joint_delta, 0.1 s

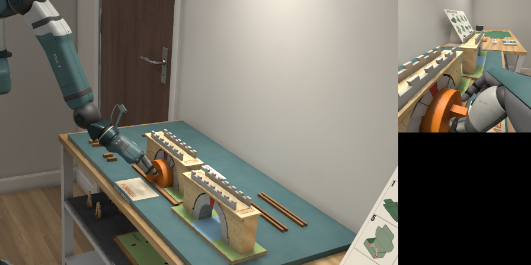R joints -51 62 93 -29 57, 463 556 72, -11 67 -73, 99 16 0, 21, tips 15 21 124, 15 72 125, 7 43 75. Torso joints 731. Base. Camera 1858 129 732, -87 35 -35, 35 93 7

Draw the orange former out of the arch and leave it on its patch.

R500521481507492499t500500500i500501500m500500500 B500500500
